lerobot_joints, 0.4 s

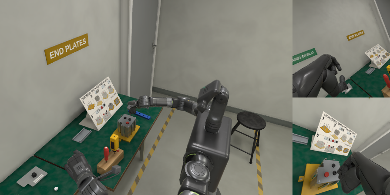R joints 53 49 -51 106 24 -92 73, 538 -319 220, 14 -8 -99, 83 -54 16, 0, tips 21 44 80, 18 47 124, 6 44 75, -10 40 66, -22 39 60. L joints 97 94 -83 112 127 -30 -18, 449 342 447, 44 -49 -75, -74 27 -61, 7, tips 18 -31 106, 18 -63 108, 6 -44 74, -10 -40 66, -21 -39 60. Torso joints 378. Base. Camera 39 782 1138, 28 -79 -54, -93 -37 7
{"right_j1.pos": 52.5, "right_j2.pos": 48.8, "right_j3.pos": -51.2, "right_j4.pos": 105.7, "right_j5.pos": 23.9, "right_j6.pos": -91.8, "right_j7.pos": 72.6, "right_grip.pos": 0, "right_thumb_x.pos": 21.3, "right_thumb_y.pos": 43.8, "right_thumb_z.pos": 80.4, "right_index_x.pos": 17.6, "right_index_y.pos": 47.2, "right_index_z.pos": 124.4, "right_middle_x.pos": 6.1, "right_middle_y.pos": 43.5, "right_middle_z.pos": 74.5, "right_ring_x.pos": -10.0, "right_ring_y.pos": 40.4, "right_ring_z.pos": 66.0, "right_little_x.pos": -22.0, "right_little_y.pos": 38.7, "right_little_z.pos": 59.7, "left_j1.pos": 96.5, "left_j2.pos": 94.1, "left_j3.pos": -83.3, "left_j4.pos": 112.1, "left_j5.pos": 127.3, "left_j6.pos": -30.4, "left_j7.pos": -18.2, "left_grip.pos": 7, "left_thumb_x.pos": 17.7, "left_thumb_y.pos": -31.2, "left_thumb_z.pos": 106.0, "left_index_x.pos": 17.6, "left_index_y.pos": -63.0, "left_index_z.pos": 108.3, "left_middle_x.pos": 6.3, "left_middle_y.pos": -43.6, "left_middle_z.pos": 74.2, "left_ring_x.pos": -9.6, "left_ring_y.pos": -40.4, "left_ring_z.pos": 66.2, "left_little_x.pos": -21.2, "left_little_y.pos": -39.2, "left_little_z.pos": 59.6, "t1.pos": 377.5, "forward.pos": 0.0, "left.pos": 0.0, "turn_left.pos": 0.0}

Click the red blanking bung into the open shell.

{"right_j1.pos": 49.5, "right_j2.pos": 59.4, "right_j3.pos": -48.6, "right_j4.pos": 121.1, "right_j5.pos": 23.2, "right_j6.pos": -85.7, "right_j7.pos": 69.8, "right_grip.pos": 0, "right_thumb_x.pos": 21.4, "right_thumb_y.pos": 44.0, "right_thumb_z.pos": 80.7, "right_index_x.pos": 17.2, "right_index_y.pos": 48.8, "right_index_z.pos": 124.5, "right_middle_x.pos": 6.0, "right_middle_y.pos": 43.2, "right_middle_z.pos": 75.2, "right_ring_x.pos": -10.1, "right_ring_y.pos": 40.0, "right_ring_z.pos": 66.5, "right_little_x.pos": -22.0, "right_little_y.pos": 38.5, "right_little_z.pos": 60.0, "left_j1.pos": 96.5, "left_j2.pos": 94.1, "left_j3.pos": -83.3, "left_j4.pos": 112.1, "left_j5.pos": 127.3, "left_j6.pos": -30.4, "left_j7.pos": -18.1, "left_grip.pos": 7, "left_thumb_x.pos": 17.7, "left_thumb_y.pos": -31.2, "left_thumb_z.pos": 106.0, "left_index_x.pos": 17.8, "left_index_y.pos": -62.0, "left_index_z.pos": 108.1, "left_middle_x.pos": 6.3, "left_middle_y.pos": -44.0, "left_middle_z.pos": 74.0, "left_ring_x.pos": -9.7, "left_ring_y.pos": -39.8, "left_ring_z.pos": 65.6, "left_little_x.pos": -21.0, "left_little_y.pos": -39.1, "left_little_z.pos": 59.5, "t1.pos": 377.5, "forward.pos": 0.0, "left.pos": -0.1, "turn_left.pos": 0.0}
